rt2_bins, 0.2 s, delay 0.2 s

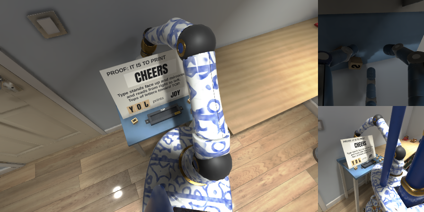R 522 332 865, -9 30 -95, 3 95 30, 51, tips 0 -34 147, 29 16 147, -29 17 147. Base. Head 7 63. Camera 3 158 1493, 45 5 -89, 11 -99 0

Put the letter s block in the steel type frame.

0 132 128 132 127 139 79 162 128 128 128 128 128 128 128 128 128 128 128 128 128 128
